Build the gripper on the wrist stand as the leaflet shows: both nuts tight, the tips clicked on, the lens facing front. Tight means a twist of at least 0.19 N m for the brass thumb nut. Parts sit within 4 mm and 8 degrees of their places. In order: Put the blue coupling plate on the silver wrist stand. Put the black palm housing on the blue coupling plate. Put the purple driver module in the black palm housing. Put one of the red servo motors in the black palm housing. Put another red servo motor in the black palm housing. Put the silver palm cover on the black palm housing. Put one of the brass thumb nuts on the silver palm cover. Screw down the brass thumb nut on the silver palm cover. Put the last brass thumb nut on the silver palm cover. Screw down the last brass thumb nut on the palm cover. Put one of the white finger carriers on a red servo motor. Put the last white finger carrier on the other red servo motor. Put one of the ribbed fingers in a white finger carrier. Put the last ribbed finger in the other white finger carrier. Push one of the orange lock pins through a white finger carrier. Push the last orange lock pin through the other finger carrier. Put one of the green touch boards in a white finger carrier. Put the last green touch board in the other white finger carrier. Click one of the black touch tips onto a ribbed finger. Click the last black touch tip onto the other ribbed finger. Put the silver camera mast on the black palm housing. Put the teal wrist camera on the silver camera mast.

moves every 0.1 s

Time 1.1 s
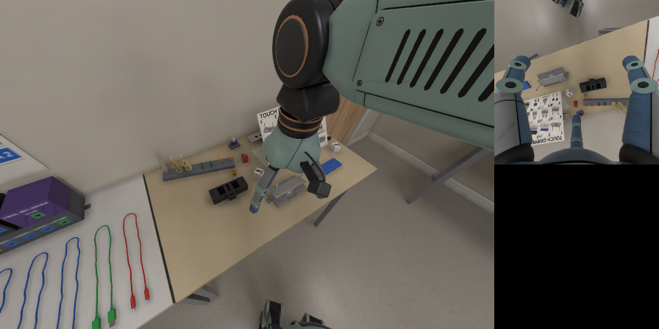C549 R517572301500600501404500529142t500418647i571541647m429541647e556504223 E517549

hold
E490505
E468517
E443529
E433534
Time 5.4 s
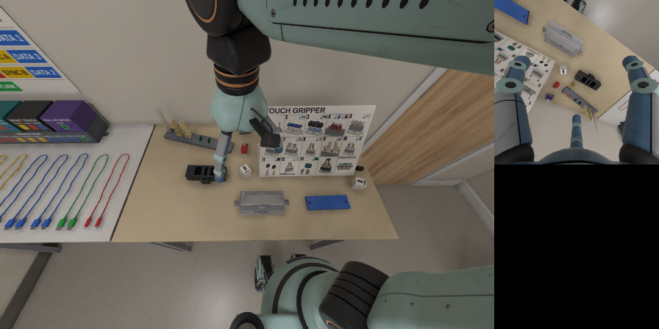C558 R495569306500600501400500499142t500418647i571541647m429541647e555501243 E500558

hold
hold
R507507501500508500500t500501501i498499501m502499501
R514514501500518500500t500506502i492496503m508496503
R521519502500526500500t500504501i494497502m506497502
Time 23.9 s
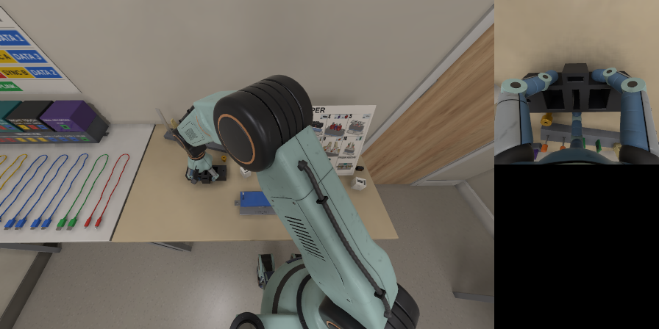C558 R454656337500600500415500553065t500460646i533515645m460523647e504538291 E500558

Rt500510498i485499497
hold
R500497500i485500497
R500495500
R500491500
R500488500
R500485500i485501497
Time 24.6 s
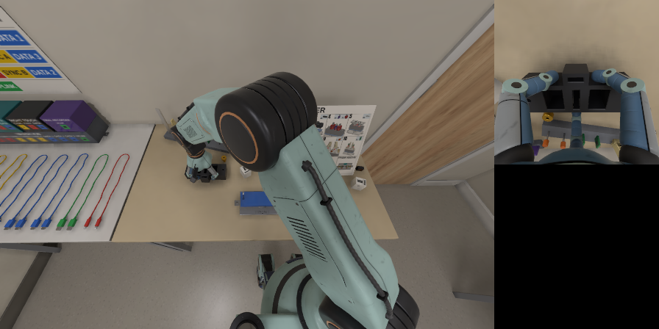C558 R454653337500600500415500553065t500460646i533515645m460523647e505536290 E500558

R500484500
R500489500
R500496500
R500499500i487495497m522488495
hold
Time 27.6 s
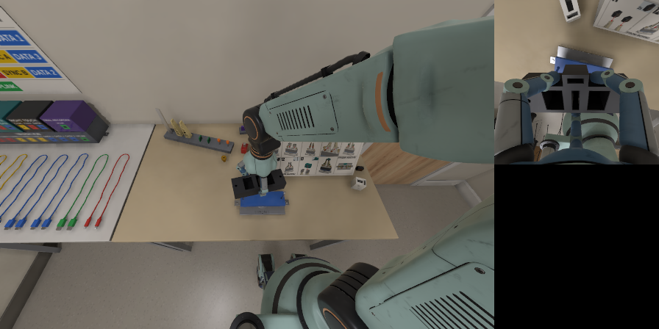C558 R509621313498600500594502467063t500463646i530515645m458523647e546504256 E500558

R516507493500517499500i489496497m524488495
R509511496499509499500
R504508499
hold
Rt500508498i487500497m521486495
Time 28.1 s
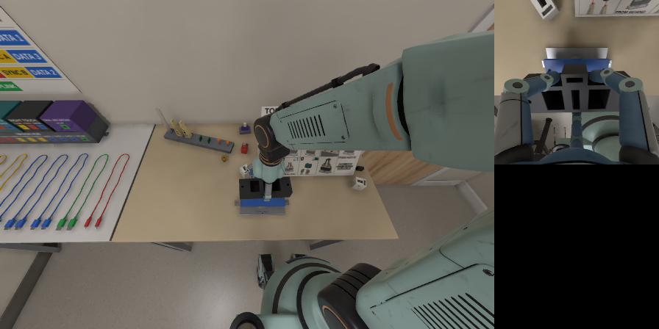C558 R514624311499600500587500451063t500463646i531512645m460524647e547504256 E500558

hold
hold
R500501500500502500500
R501503499500504500500
R501504499i487501497
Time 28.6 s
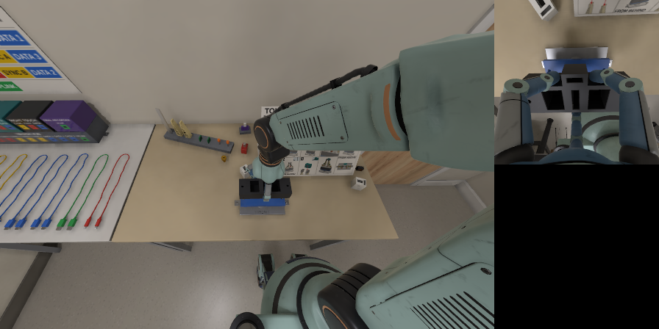C558 R514625311499600500586500449063t500463646i531513645m459523647e547504256 E500558

R500504500
R500502500
hold
Ri487501497m521485494
hold
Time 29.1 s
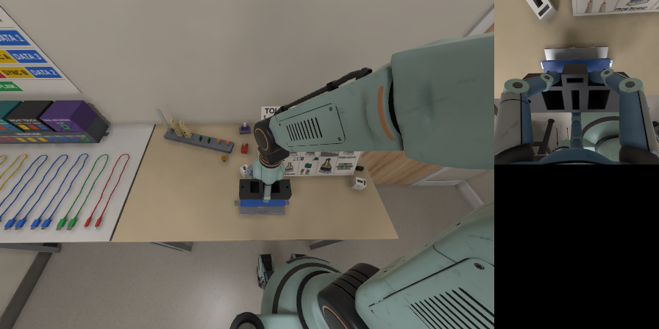C558 R514626311500600500586500448063t500463646i531513645m459523647e546504257 E500558

hold
R500500500500499500500
R501500500
R501500500499499501500
R500501500
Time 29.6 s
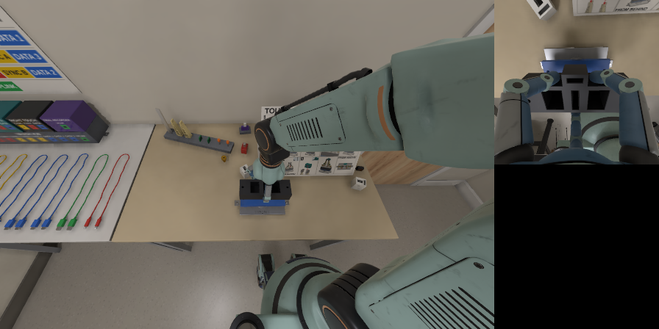C558 R514627311499600499586501450063t500463646i530514645m458522647e546504257 E500558

R500502500
R500503500
R500503500
R500503500
hold
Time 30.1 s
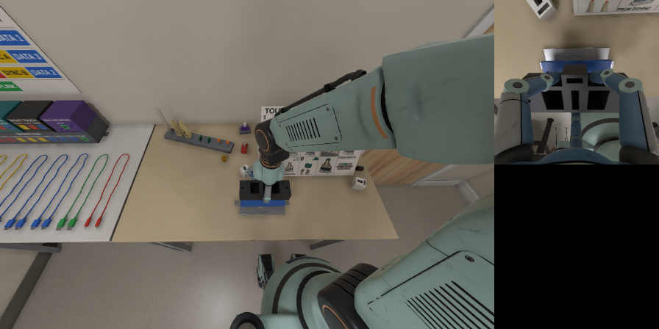C558 R514628311499600499586501450063t500463646i530513645m458522647e545504258 E500558

Ri487502497
hold
hold
R500510500
R500520500
R500524500
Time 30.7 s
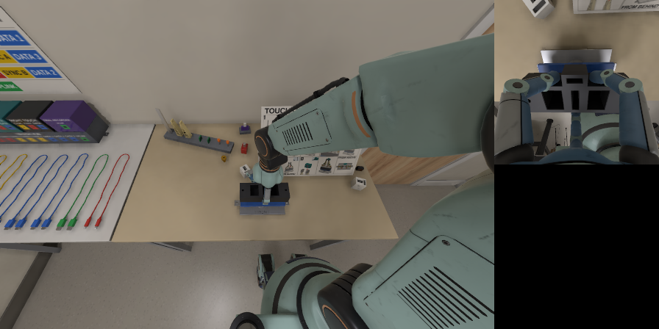C558 R514634311499600499587500450062t500463646i530513645m458522647e544506262 E500558

R500523500
R500518499
R500512499
R500509500
R500506500
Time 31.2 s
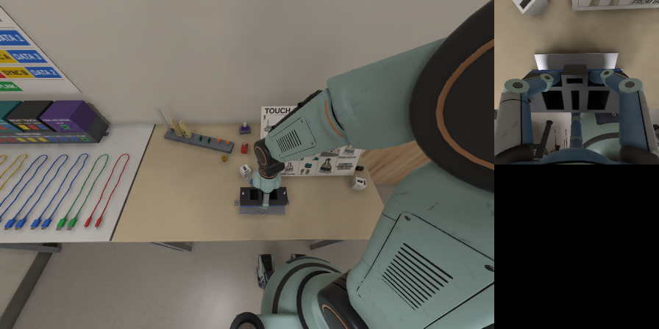C558 R514643311499600499587500450062t500463646i530513645m458523647e540508269 E500558

R500503500
Ri487503497
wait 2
R500501500t500504499i494500499m511492498
Rt500499500i500500501m501500500
Rt500498500i502501500m498501500
Rt500496500i504503500m497502500
Rt500488501i513510501m492505500
Rt500480501i520516501m488508500
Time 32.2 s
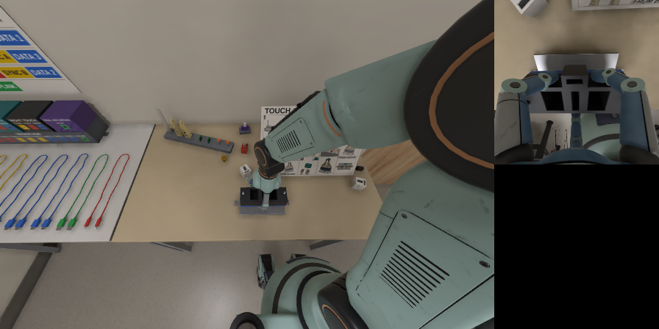C558 R514643312499600499586501450073t500458646i535516645m454525647e540509270 E500558

Rt500484501i515512501m493505500
Rt500493500i507506500m500501499
Rm505498499
Rt500501500
Ri500501500
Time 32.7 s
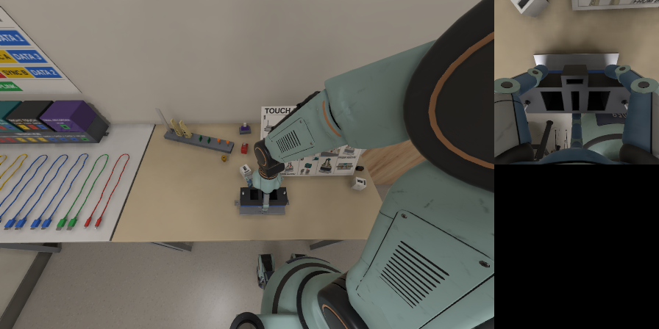C558 R514643312499600499586501450097t500444647i548528646m451528646e540509270 E500558

hold
hold
R500487500
R499473500500498500500t500499500i499499500m501499500
R496466503501489500500t500504500i494496500m506496500
R491466509501478500500i496497500m505497500
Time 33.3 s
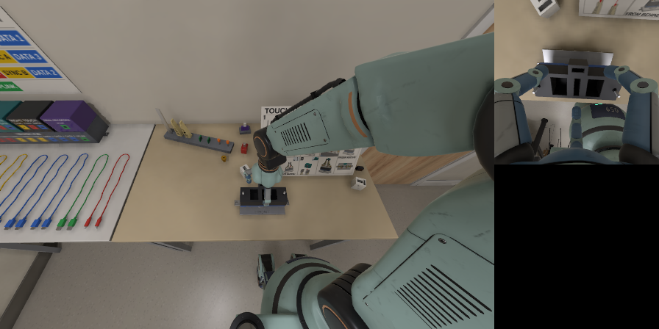C558 R513632313499600500592501460091t500445647i546526646m454526646e543506263 E500558

R477479524501471500500t500504500i497498500
R463492537501466500500t500502500i496498500m504498500
R456500544502465499500t500503500
R456501544502465500500t500504500i495498500m505498500
R457501543502465500500t500505500i496498500m504498500
